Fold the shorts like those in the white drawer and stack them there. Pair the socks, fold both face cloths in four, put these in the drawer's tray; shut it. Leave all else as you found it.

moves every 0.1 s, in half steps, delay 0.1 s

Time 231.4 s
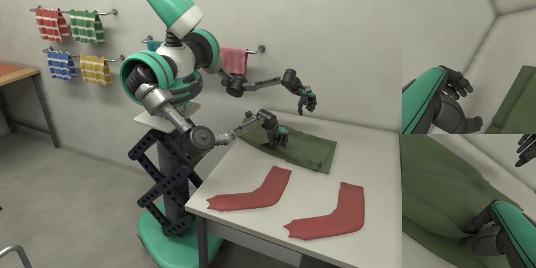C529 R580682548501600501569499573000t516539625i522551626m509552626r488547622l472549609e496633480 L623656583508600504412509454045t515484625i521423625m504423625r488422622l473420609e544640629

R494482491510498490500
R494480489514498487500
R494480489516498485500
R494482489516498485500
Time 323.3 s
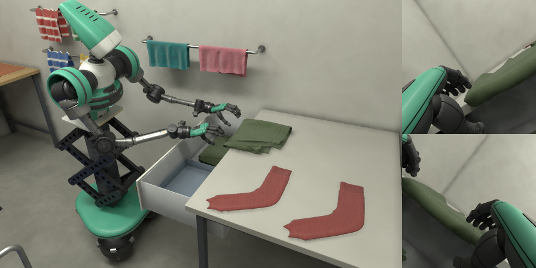C529 R517686577578562493562421495064t515508624i521586625m504586625r487586622l472589609e381682565 L540685622570562464445579528064t514493624i521414626m504414625r488413621l473411609e424675695

R500498498
hold
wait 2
R508498499t500499500i500501500m500501500r500501500l500501500 L508498495t501501500i500499500m500499500r500499500l500499500
R520498500t500498500i500502500m500502500r500502500l500502500e520490494 L517500490t501503500i500497500m500497500r500497500l500497499
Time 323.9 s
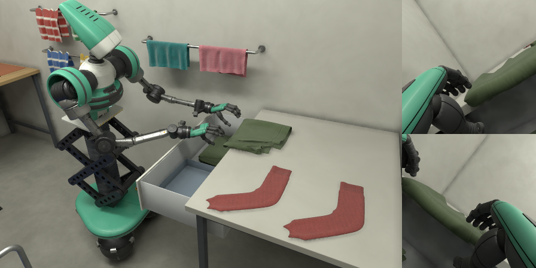C529 R517686577578562493562421495064t515508624i521586625m504586625r487586622l472589609e381682564 L540685622570562464445579528064t514493624i521414626m504414625r488413621l473411609e424675695

R532498499500498500500t500497500i500503500m500503500r500503500l500502499e531482487 L527500484
R538500495t500498500i500501500m500501500r500502500e537478487 L533500481i500498500
R540500495t500497500i500502500m500502500r500502500l500502499e539474491 L535500481t500502500i500499500m500498500r500499500l499497499
R540500495t500499500e541472490 L534502479t500501500m500499500l499497499
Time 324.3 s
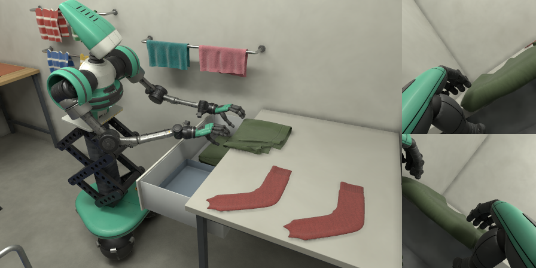C529 R525685576578562493562421495069t515505624i521589625m504589625r487589622l473588609e389677562 L547686618570562464445579528070t515496624i521411626m504411625r487410621l473410609e430674689

R539500491e541470490 L535500481
R539502489l499503499e540468493 L535502481t500499500l500499500
R531502491e534472495 L529502485m500501500
R524502494e524478496 L521500488
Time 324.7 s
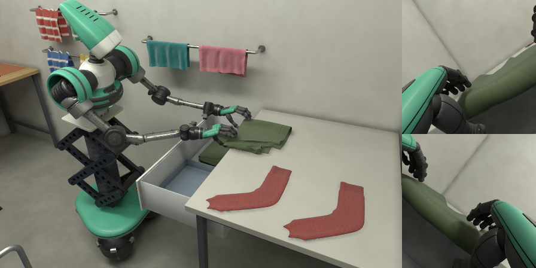C529 R533686574578562493562421495071t515504624i521590625m504590625r487590622l473589609e397670561 L554686614570562464445579528070t515496624i521410626m504410625r487410621l473409608e435672682

R512500497e514488499
L502498498
Ri500499500
hold
Rt500503500i500497500m500497500r500498500l500501500 Lt500497500i500502500m500503500r500503500l500503501
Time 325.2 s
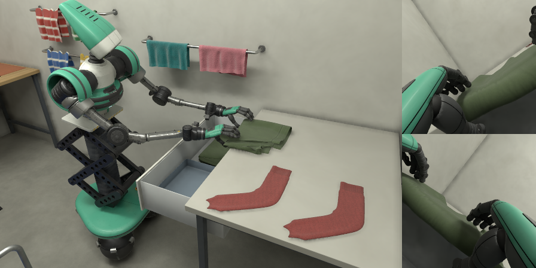C529 R535686573578562493561421495070t515504624i521589625m504590625r487590622l473589609e399669561 L555686614570562464445579528070t515496624i521410626m504411625r487410621l473408608e436672680

Rt500506500m500499500r500497500 Lt500495500i500501500m500501500
R500498500t501515500i499493500m500496500e501496492 L500498500t500481499i500509500m500505499
Rt500503500i500498500m500499500 Lt500498500i500501500m500501500
Rt500496500i500501500m500499500l500499500 Lt500504500i500500499
hold
